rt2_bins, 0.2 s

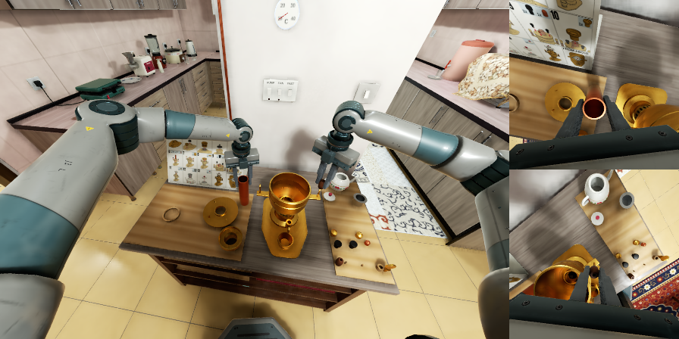R 563 -274 1039, 0 0 -100, -81 -58 0, 21. L 658 25 950, 1 1 -100, 17 -99 -1, 46. Camera 140 -5 1511, 73 -3 -68, -4 -100 0

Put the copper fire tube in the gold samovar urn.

0 128 128 124 128 128 128 254 128 128 128 128 128 128 182
